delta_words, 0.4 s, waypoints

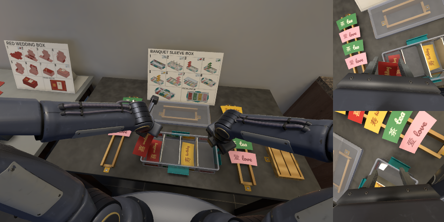R 210 566 300, 10 97 22, 44 15 -88, 63. L -68 520 349, 5 90 42, 88 16 -45, 58. Base. Camera 654, 0 76 65, 100 0 0

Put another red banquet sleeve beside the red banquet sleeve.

R right 116 down 1 near 24 tipnear 6 cw 23 tipleft 6 L right 21 down 2 away 3 tipaway 4 ccw 14 tipright 4 close 5 B500500500
